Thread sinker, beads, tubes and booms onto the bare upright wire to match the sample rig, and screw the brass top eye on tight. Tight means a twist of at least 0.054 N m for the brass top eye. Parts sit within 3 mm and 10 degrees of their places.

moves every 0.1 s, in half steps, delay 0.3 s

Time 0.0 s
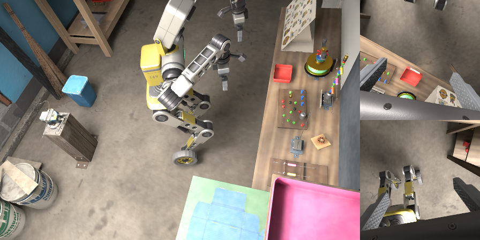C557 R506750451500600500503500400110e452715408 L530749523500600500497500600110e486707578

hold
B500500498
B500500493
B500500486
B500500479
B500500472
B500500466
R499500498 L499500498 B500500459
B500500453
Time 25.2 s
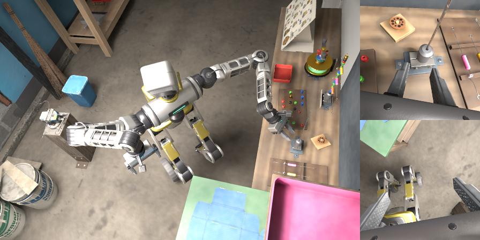C557 R417761359500600500417500445110e352726382 L583828415560570461445500416035e554783508

L537498604501476502500
L529494606501476502500e452468560
L525494608502478499500e447470557
L524496606500482500497e441470557
L524506606500484500497
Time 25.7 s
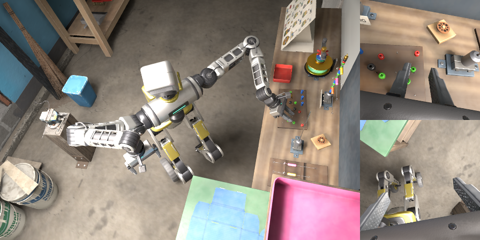C557 R417761359500600500417500445110e352726382 L590826442566571475464500407032e543772526

L524516597500484500500
L519534571502488499500
L514542544500492500500
L507528521
L502510506
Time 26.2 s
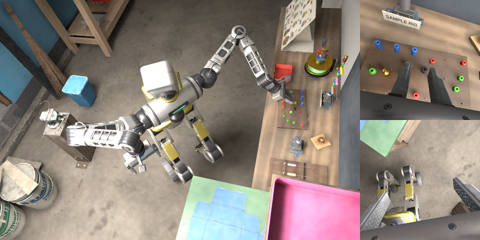C557 R417761359500600500417500445110e352726382 L597830467569571485478500402029e530766537

L500500500
hold
L500502500502500499497
L500514500502500499497
L501528497
L502534499
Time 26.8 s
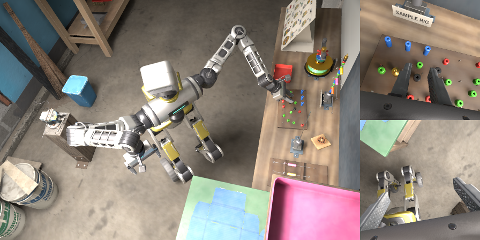C557 R417761359500600500417500445110e352726382 L598833470569571486480500402027e531766537

L500532500
L500520500
hold
hold
L500500500500500500496
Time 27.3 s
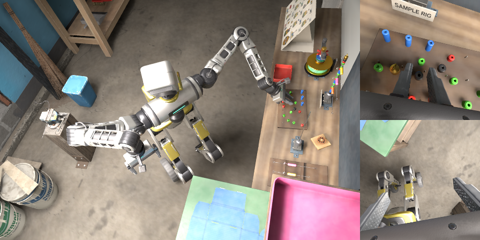C557 R417761359500600500417500445110e352726382 L598840470569571486480500402026e533767536

hold
L500500500500500500496
hold
L499500498500500500496
hold
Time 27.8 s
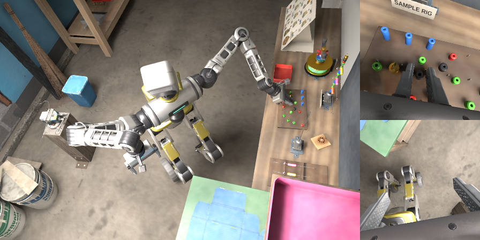C557 R417761359500600500417500445110e352726382 L598841470570571486480500402018e533768535

L500500500500500500496
hold
L500500500500500500496
hold
hold
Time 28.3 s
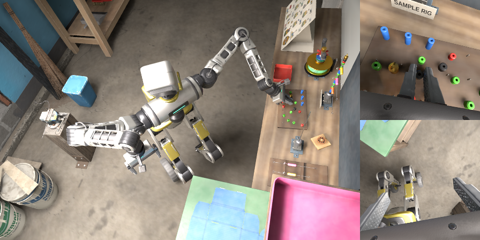C557 R417761359500600500417500445110e352726382 L598841470570571486480500402014e533768535

L500484500
L499466498
L500446481499498496500
L500432462497498492500
L501422441499500490500
L499418427499502490500
L496418419499506492500
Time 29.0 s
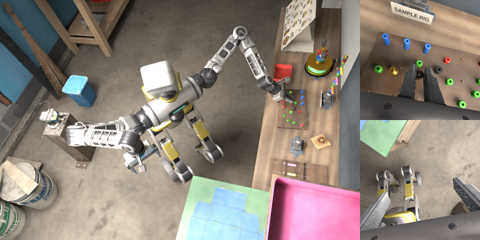C557 R417761359500600500417500445110e352726382 L598832467571569486481500402014e533767536

L496418417497508492500
L494416420497508492500
L493414420498510494500
L490410425499512496500
L487408430499516496500
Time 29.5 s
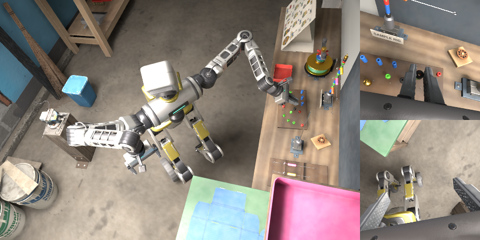C557 R417761359500600500417500445110e352726382 L597810447575563482477500403014e543772527

L483404436499518496500
L481402443499520498500
L477398451500524500500
L475396458501528502500
L473394463504530505500e521480436
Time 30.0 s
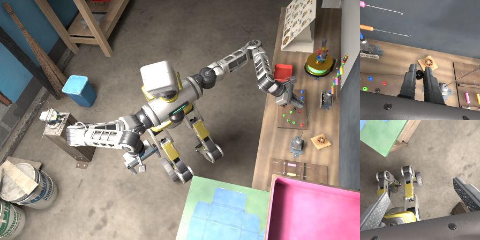C557 R417761359499600500417500445110e352726382 L593786429574561471464500407014e553776511

L477400461505528509500e520470428
L493424441506520511500
L512454422508510512500
L527486428507500508500
L531504448504494505500
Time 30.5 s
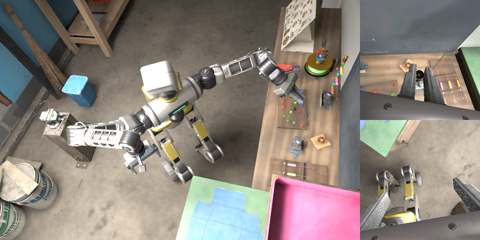C557 R417761359500600500417500445110e352726382 L587758417561565456442500419014e559771491

L526508470
L514506485500496500500
hold
hold
hold
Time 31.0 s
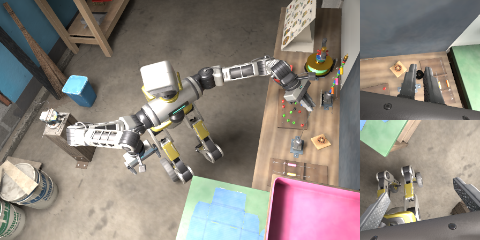C557 R417761359499600500417500445110e352726382 L592756403557571459442500419014e560768477

L503506501
L503510501
L500514500
L498514501
L500510500
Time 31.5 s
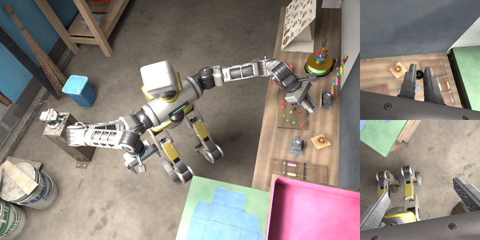C557 R417761359500600500417500445110e352726382 L593757403558571459442500418014e560768477

hold
hold
L500518500
L500538500
L500560500
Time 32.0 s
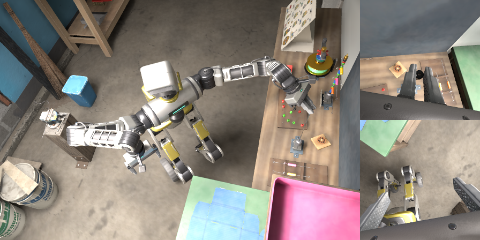C557 R417761359500600500417500445110e352726382 L593759403557571459442500418014e560769478

L500574500
L500584500
L500588500
L500590500
L500590500
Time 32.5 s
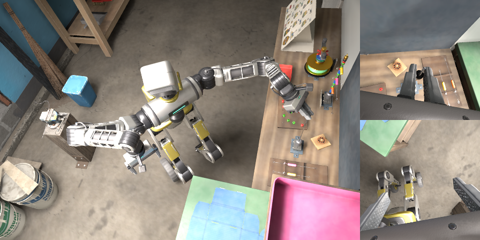C557 R417761359500600500417500445110e352726382 L593775403558571459442500418013e560776485

L501590502
L500590500
L500590500
L500590500
L501588502
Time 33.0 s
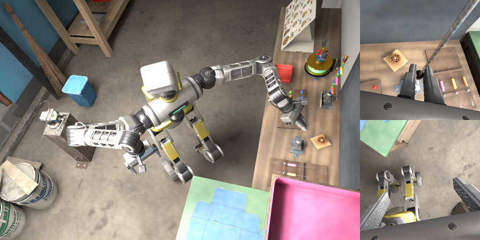C557 R417761359500600500417500445110e352726382 L593799403558571459442500418013e559783493

L500582500e496508514
L500570500
L500552500
L501532502
L500514500
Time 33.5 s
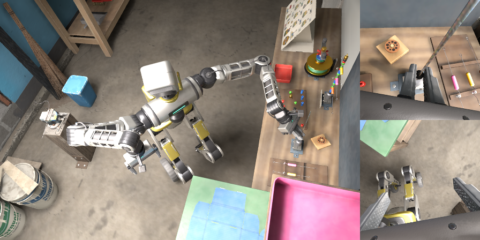C557 R417761359500600500417500445110e352726382 L593821403558571459442500418013e558786497

hold
L500502500
hold
hold
L500502500500500500514
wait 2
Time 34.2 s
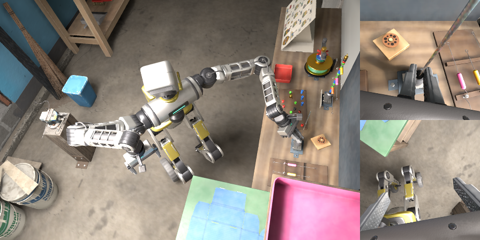C557 R417761359500600500417500445110e352726382 L593826403558571459442500418013e557788497

hold
L490494508
L471486520
L456478540
L452474554
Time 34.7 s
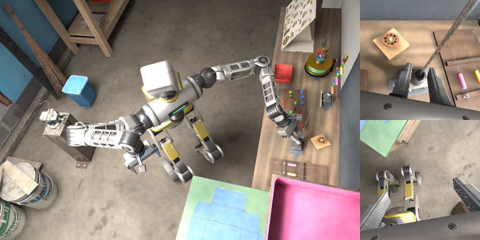C557 R417761359499600500417500445110e352726382 L592826403558571459442500418027e557787498

L475480571
L514494588
L545508597501500502500
L556516599
L554518600503500501500
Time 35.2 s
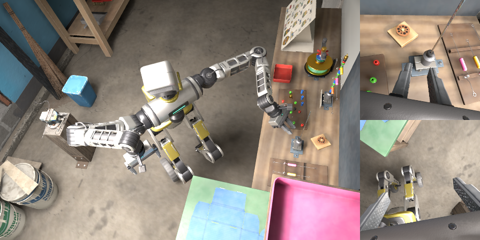C557 R417761359500600500417500445110e352726382 L586821419558571459442500418027e552779514

L547518604
L542512608e444458552
L537506610
L536500608500498500500
L538498608501498502500
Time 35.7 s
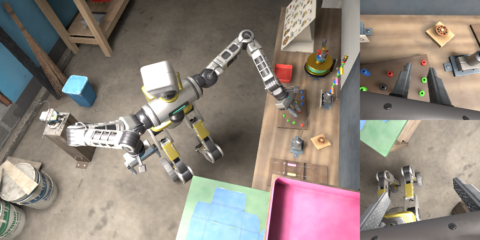C557 R417761359500600500417500445110e352726382 L599825447557572460442500418027e538766531

L542498606
L549500604499498498500
L547512590
L538528563499498498500
L524532534
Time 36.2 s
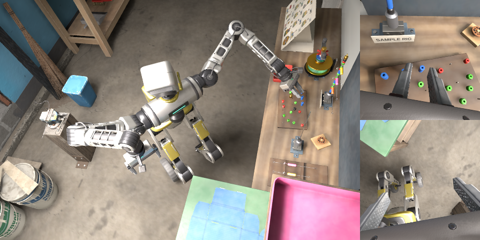C557 R417761359500600500417500445110e352727382 L610825475558572460443500418027e527756537

L511518513
L501504504
hold
L500500500
L500510500500500500497
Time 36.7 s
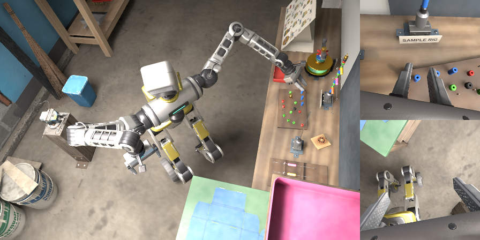C557 R417761359500600500417500445110e352727382 L616830485559571461444500417027e527760538

L500526500
L501540497
L502542499
L500532500
L498516501
hold
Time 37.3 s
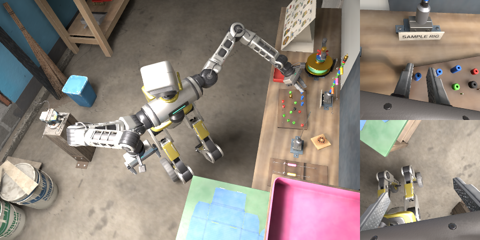C557 R417761359500600500417500445110e352727382 L616836484559571461444500417024e530762537

hold
L500500500500500500496
hold
L500500500500500500496
L500500500500500500496
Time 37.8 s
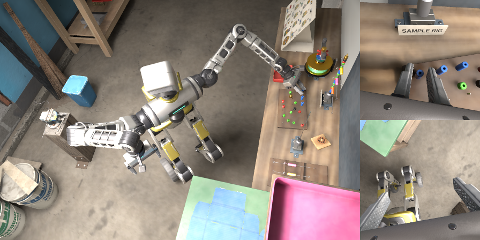C557 R417761359500600500417500445110e352727382 L616839484559571461444500417023e531762536

L500500500500500500496
L500500500500500500496
L500500500500500500496
L500500500500500500497
L500500500500500500497
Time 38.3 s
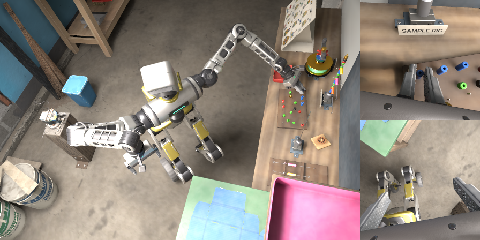C557 R417761359500600500417500445110e352727382 L616839484559571461444500417012e531762536

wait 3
L500484500e492502507
L499468498499498498500e486494509
L498460488498494494500
L494462475496492493500
L491464467493492492500e488498508
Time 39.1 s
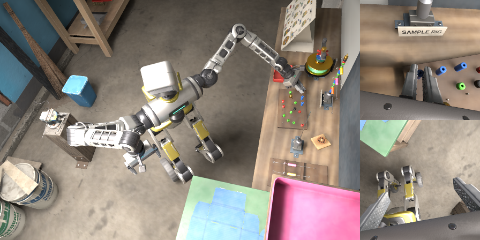C557 R417761359500600500417500445110e352727382 L616836484559570461445500417011e529761537

L487460454492490488500e481540525
L482452432491486484500
L478446415490486482500
L474442408492488482500
L469440407492488484500
